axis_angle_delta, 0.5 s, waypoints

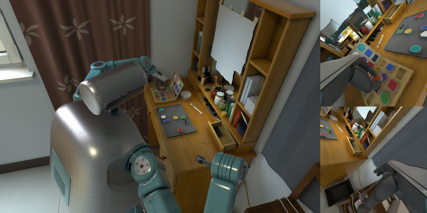R 332 -436 226, 0 0 -100, 100 0 0, 96, tips 15 -12 123, 21 106 124, 4 106 125. L 664 309 58, 0 0 -100, -70 71 0, 6, tips 15 -32 124, 16 -61 125, 7 -45 63. Base. Camera -105 -576 877, 50 58 -64, 76 -65 0

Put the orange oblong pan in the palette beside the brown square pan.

right position: 0.0 0.0 0.0
left position: 3.6 5.5 -2.1; rotation: 0.02 0.00 1.00 16.7; gripper: 0.0; thumb: 0.1 -1.0 -0.3; index: 0.1 0.9 -0.3; middle: 0.0 0.0 0.0
base: 0.0 0.0 0.0
